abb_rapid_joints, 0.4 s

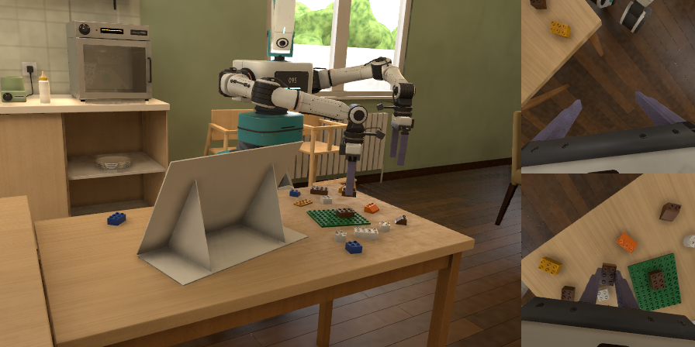R joints 89 23 -100 72 -88 79 14, 552 -132 55, 0 1 -100, 57 -82 0, 30. L joints 108 34 -118 84 -73 75 -94, 529 208 118, 0 0 -100, -66 75 0, 128. Torso joints 273. Base. Camera 1369 -1368 482, -69 68 -26, 70 72 4
T_ROB_R: MoveAbsJ [88.5,22.8,-99.8,72.0,-87.9,79.4,14.3], vmax, fine, tool0;
T_ROB_R: g_MoveTo 30.4;
T_ROB_L: MoveAbsJ [107.8,33.5,-117.8,83.7,-72.7,74.8,-94.2], vmax, fine, tool0;
T_ROB_L: g_MoveTo 128.0;
Set_torso [272.8];
Set_base [0.0,0.0,0.0];

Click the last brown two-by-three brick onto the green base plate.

T_ROB_R: MoveAbsJ [90.6,30.7,-101.4,65.9,-84.8,80.2,-16.3], vmax, fine, tool0;
T_ROB_R: g_MoveTo 0.0;
T_ROB_L: MoveAbsJ [108.2,33.6,-117.6,83.7,-72.5,75.2,-94.3], vmax, fine, tool0;
Set_torso [269.0];
Set_base [-0.1,0.0,0.0];
